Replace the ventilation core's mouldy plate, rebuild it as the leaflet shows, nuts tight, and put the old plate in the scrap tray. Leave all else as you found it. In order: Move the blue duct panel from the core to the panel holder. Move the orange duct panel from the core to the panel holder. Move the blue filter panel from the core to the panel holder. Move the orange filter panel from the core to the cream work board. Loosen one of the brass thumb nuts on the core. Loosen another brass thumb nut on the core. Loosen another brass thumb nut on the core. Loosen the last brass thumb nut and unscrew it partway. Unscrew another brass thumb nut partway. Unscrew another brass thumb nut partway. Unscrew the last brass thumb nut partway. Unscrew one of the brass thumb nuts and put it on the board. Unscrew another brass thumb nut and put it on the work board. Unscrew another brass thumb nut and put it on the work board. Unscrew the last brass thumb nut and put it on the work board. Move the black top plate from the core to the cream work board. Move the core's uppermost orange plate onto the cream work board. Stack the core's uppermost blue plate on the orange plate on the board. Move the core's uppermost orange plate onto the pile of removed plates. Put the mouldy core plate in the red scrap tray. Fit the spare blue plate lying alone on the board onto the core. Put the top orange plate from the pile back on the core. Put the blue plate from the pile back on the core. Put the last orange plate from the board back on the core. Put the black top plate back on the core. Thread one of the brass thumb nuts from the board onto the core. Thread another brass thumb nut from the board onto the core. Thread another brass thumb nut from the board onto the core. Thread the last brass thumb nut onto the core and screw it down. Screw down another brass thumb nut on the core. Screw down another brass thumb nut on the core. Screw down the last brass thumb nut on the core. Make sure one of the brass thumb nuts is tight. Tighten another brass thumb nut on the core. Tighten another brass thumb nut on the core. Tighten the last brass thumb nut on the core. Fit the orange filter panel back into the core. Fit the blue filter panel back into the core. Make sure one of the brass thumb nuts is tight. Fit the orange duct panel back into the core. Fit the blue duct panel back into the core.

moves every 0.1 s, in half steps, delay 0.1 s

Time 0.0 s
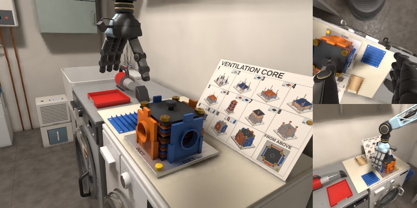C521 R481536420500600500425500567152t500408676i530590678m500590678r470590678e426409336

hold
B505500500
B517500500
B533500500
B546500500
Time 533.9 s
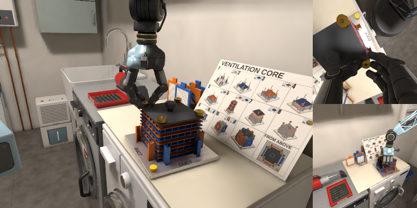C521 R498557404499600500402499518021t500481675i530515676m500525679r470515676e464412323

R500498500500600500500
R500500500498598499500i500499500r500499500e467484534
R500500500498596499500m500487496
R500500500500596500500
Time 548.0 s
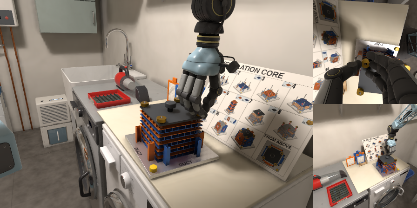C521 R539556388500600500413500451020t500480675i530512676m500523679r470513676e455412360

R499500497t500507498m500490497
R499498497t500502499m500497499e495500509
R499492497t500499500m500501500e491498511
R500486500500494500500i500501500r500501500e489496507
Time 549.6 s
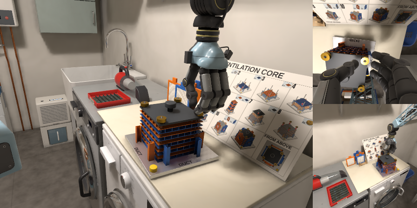C521 R539553388500600500553500415034t500470676i530527678m500528678r470527678e457411350

R499500497500406500500
R499500497500406500500e513502466
R498500499502408501500
R499500497502408501500
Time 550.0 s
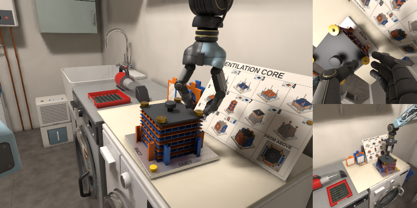C521 R538553388500600500596500470034t500470676i530527678m500528678r470527678e459411344

R501500498500406500500
R500500500500406500500
R501500498500408500500
R501500498500408500500e516506465
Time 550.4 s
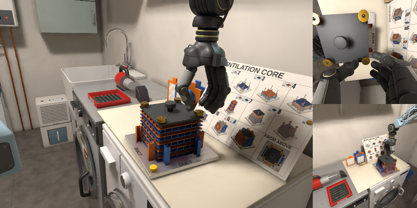C521 R538553388500600500592500539034t500470676i530527678m500528678r470527678e462412338

R501498498500406500500
R501500498500406500500
R501500498500406500500
R503500499500406500500
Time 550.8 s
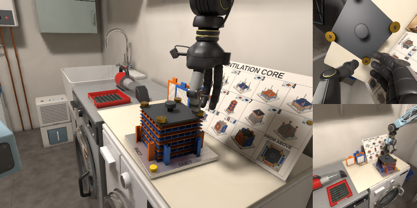C521 R538553387500600500545500589034t500470676i530527678m500528678r470527678e465413332

R503500499500408500500e521512464
R500502500500408500500
R500500500500406500500
R502500501500402500500
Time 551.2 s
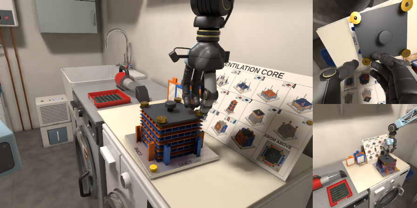C521 R539553387500600500477500597034t500470676i530527678m500528678r470527678e469415324

R502500501500402500500e527522458
R502500501500402500500
R502500501500406500500
R499500502500412500500e530532453
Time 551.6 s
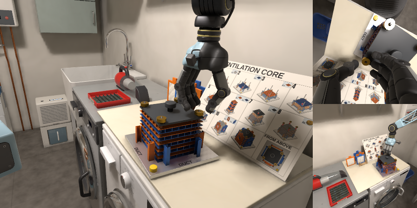C521 R539552388500600500418500557034t500470676i530527678m500528678r470527678e474419316

R501500503500416500500
R501502498500412500500e532536454
R499502502500406500500
R499500502500404500500
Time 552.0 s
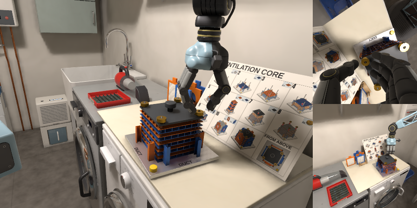C521 R539553388500600500400500494034t500470676i530527678m500528678r470527678e481426306

R499500502500406500500
R498500503500408500500e530544460
R499502502500408500500
R500500500500430500500
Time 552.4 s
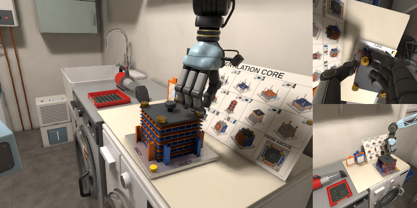C521 R539552388500600500428500431034t500470676i530527678m500528678r470527678e487434297

R499500502500468500500
hold
hold
hold
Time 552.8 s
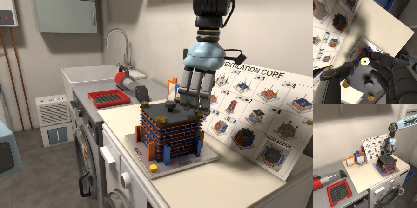C521 R539553389500600500445500416034t500470676i530527678m500528678r470527678e490439294

R500508500t500503500i500497500m500497500r500496500
R501514503t500507500i500493500m500493500r500493500
R501516503t500510500i500495500m500490500r500495500
R500514500t500504500i500495500m500495500r500495500
R500510500t500504500i500495500m500501500r500495500
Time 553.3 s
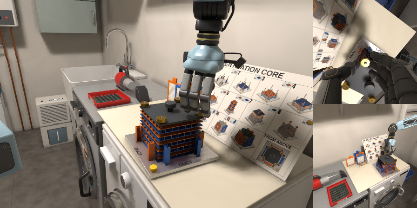C521 R539555389500600500445500416023t500476676i530522678m500522678r470522678e491440294

R502508501500504500500i500499500m500499500r500499500
R502506501500520500500t500503498i500500499m500497499r500500499
R501504498500542500500t500504498i500499499m500492498r500499499
R500502500500568500500t500505498
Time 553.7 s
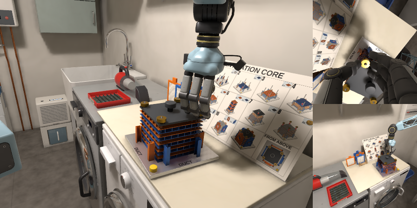C521 R539556389500600500440500420023t500478676i530520678m500524678r470519678e491439295

R500502500500584500500i500498500r500498500e478466531
R501500498500592500500t500506499i500498500m500492498r500498500
R501500498500596500500m500491498
R501500498500598500500t500507499i500498500r500498500e472462540
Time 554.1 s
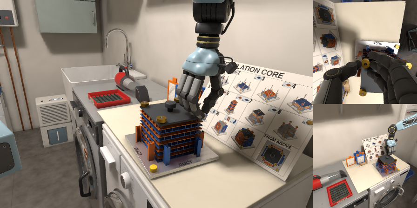C521 R539556388500600500406500466021t500479675i530518677m500523678r470518677e486432302

R499500497500598500500t500507498i500498499m500489497r500498499
R499500497500596500500t500508497i500498499r500498499
R498500499500596500500t500509497i500498499m500487497r500497499
R498500499500596500500e477476540
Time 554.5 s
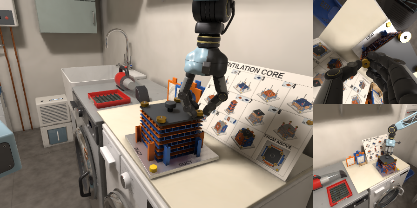C521 R539556388500600500407500537020t500480675i530516676m500524679r470515676e480425311

R498500499500598500500
R498502499500598500500
R498500499500596500500t500509497i500498500m500486496r500499500
R500502500500596500500
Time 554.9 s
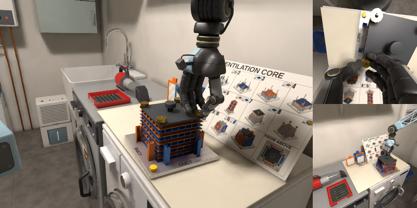C521 R539556388500600500455500590020t500481675i530515676m500524679r470513676e474419320

R500502500500596500500e483488537
R500500500500596500500
R500502500500598500500t500507497m500487496
R499502502500598500500t500507498i500501500m500488496r500501500
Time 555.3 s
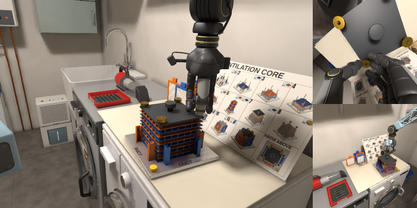C521 R539556388500600500525500597020t500481675i530513676m500524679r470513676e470416328

R499500502500596500500t500506498
R500502500500596500500m500487496e487494530
R500502500500596500500
R500500500500594500500t500507497
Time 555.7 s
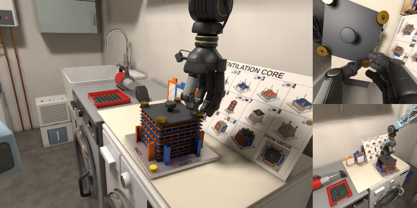C521 R538556388500600500583500555020t500481675i530514676m500524679r470513676e466413336

R500502500500592500500
R500502500500592500500t500508497m500486495
R500500500500592500500i500499500r500499500
R502502501500592500500t500509497
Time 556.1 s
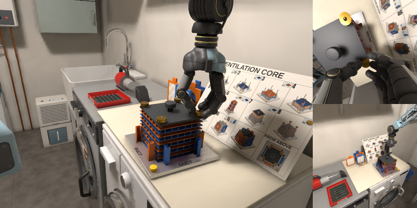C521 R538556388500600500599500489020t500480675i530514676m500523679r470513676e463412342

R502502501500592500500e491500523
R501500498500592500500t500510497
R501500498500592500500t500509497
R501502498500592500500
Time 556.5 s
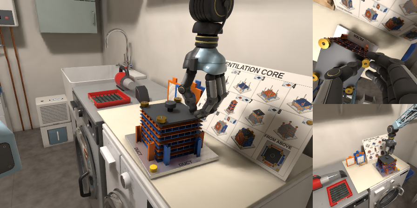C521 R539556389500600501570500428019t500480675i530513676m500523679r470513676e460412348

R502502501500592500500
R503502499499594502500
R503502499499594502500t500508497m500488496r500501500
R503502499500592500500i500501500e492500526
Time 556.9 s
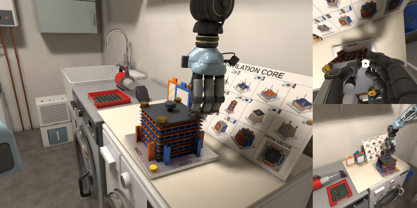C521 R539556389500600501508501400019t500480675i530513676m500522678r470513676e458412354

R501502498498592499500
R501504498497594501500m500487496
R501504498499594502500t500504499i500502501m500489497r500502501
R500504500500576500500t500502500i500503501m500491498r500503501
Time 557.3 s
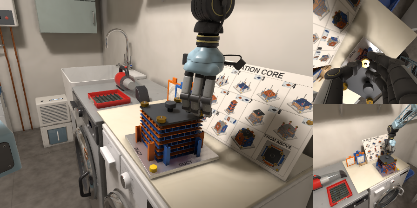C521 R539556388500600500442500418019t500480675i530514676m500523679r470513676e455412360

R498504499500538500500
R498504503499510502500
hold
hold
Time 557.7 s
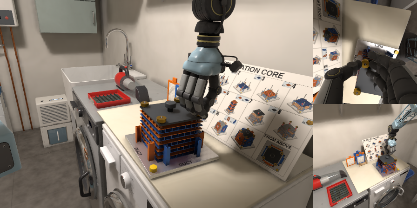C521 R540556388500600500418500443019t500480676i530516677m500522679r470516677e454412363

R498486503t500501499m500495498e493494489
R498468503t500500499m500499500
R499456502t500499500m500502500
R497458501t500495501i500504501m500506501r500505501
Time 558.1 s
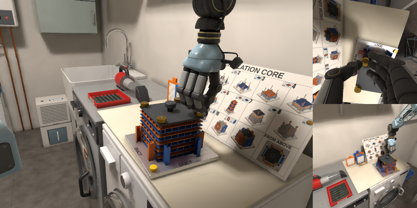C521 R540553388500600500418500443015t500481675i530517677m500519678r470516677e453411362

R499476502t500492501i500509501m500507500r500509501
R500492500t500491501i500510501m500506500r500510501
hold
Rt500496500m500501500r500504500
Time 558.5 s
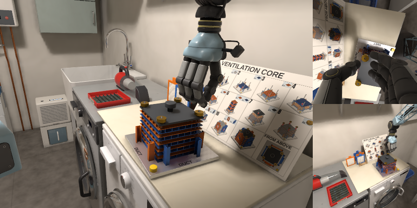C521 R539547388500600500418500443029t500474676i530524678m500526678r470523678e450410360

Rt500497500i500502500r500503500
Rt500490503i500515503m500509502r500515503
Rt500470506i500539505m500529505r500540505
Rt500451503i500573493m500549502r500573493
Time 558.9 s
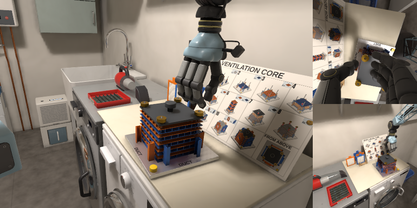C521 R539547388500600500418500443037t500469677i530530679m500529679r470530679e450410360

Rt500447497i500578479m500551497r500577479
Ri500557475m500536494r500556475
hold
Rt500491497m500506498r500512491
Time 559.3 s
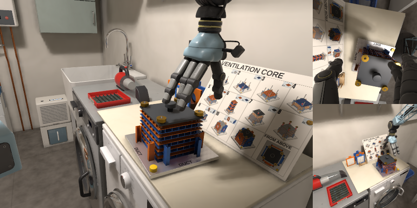C521 R539547388500600500418500443144t500417679i530614666m500585680r470613666e450410360

Ri500505496
Rt500499499m500498500
R498498499500496500500t500503499m500495500
R494498499500490500500t500507500m500492500
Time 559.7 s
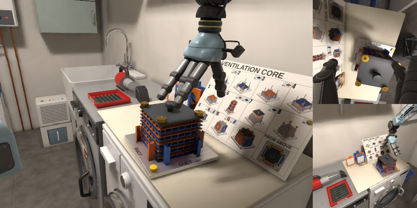C521 R539547388500600500418500443152t500409676i530623658m500590678r470625657e450410360

R489498496501484498500t500509500m500490500
R483496493501478498500t500510500m500490500
R478494490500470500500t500509500m500490500
R472494488499462502500t500508499m500490499
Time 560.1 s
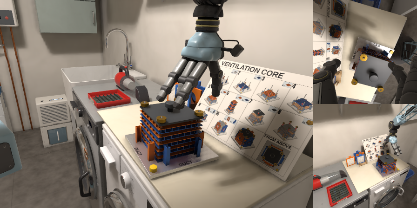C521 R537546387500600501425501434136t500419676i530625657m500578678r470625657e448408358

R468494488500456500500t500506499m500489499
R465494484500450500500t500506500m500489500
R463492483500446500500t500507500m500489500
R461494484500444500500t500508500m500489501
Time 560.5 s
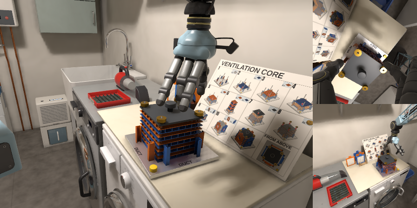C521 R531545384500600500450500413114t500427676i530625657m500565678r470625657e444405354

R459494483500444500500t500509500m500489500
R459496483498444499500t500509500m500489500
R461496484498446499500t500509500m500488500
R461498484499446502500t500509500m500488500
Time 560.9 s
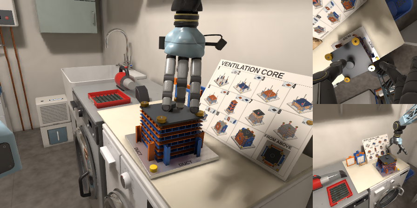C521 R522544381501600500491500400092t500436676i530625657m500551678r470625657e437402348

R463502483499448502500t500509500m500488500
R467506485499452502500t500509500m500488500
R470508487500458500500t500509500m500488500
R475510490500464500500t500510500m500495500
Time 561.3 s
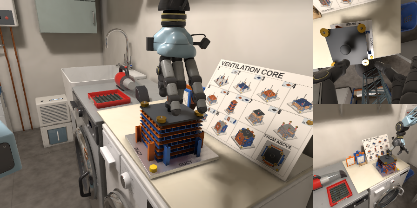C521 R514544377500600500529500404068t500445676i530625657m500537678r470625657e432400344

R482514492500468500500t500511500m500495500
R489516496499472502500t500512500m500497500
R495520497499484502500t500512500m500497500
R498520499t500512500
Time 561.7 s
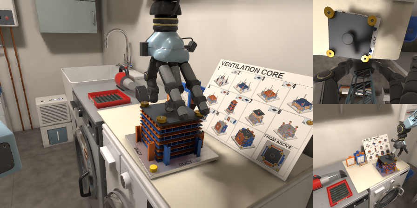C521 R510547376500600500552500415049t500457676i530625657m500529678r470625657e431400342

R500520500t500502499i500499501m500496499r500499501
R500516500t500505498i500496503m500490497r500497503
Rt500503500i500499500m500500501r500499500
R500502500t500503500i500501499m500499500
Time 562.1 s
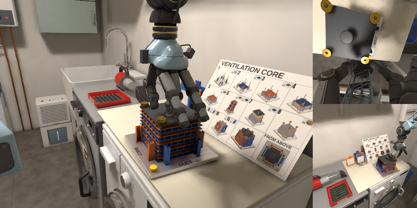C521 R510551376500600500554500416036t500465676i530624658m500525677r470624658e434401344

Rt500507499i500498502m500494498r500499501
Rt500501500i500502499m500503500r500504496
R500502500t500501500r500505496
R501514503t500500501r500505496
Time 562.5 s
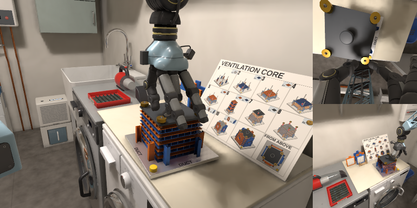C521 R510552376500600500554500416027t500470675i530623659m500521676r470620661e434401344

R501526503
R502528501
R500524500e521506500
R500514500
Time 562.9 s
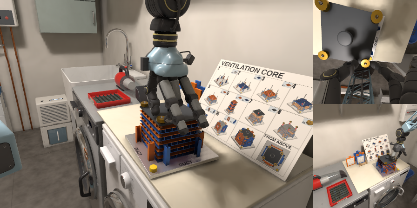C521 R510556376500600500554500416033t500470676i530625657m500527678r470623658e438402346

hold
hold
R500504496t500502500m500499500
R500504496501500498500t500505500m500496500
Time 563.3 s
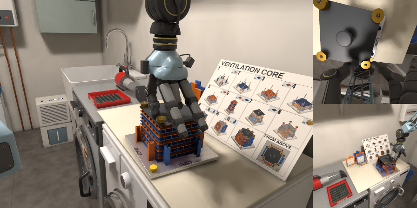C521 R510557376500600500554501416033t500471676i530625657m500527678r470623658e439402345

R500504496t500505500
R500504496498500499500t500505500m500496500
Rt500505500m500501500
R501504498t500505500
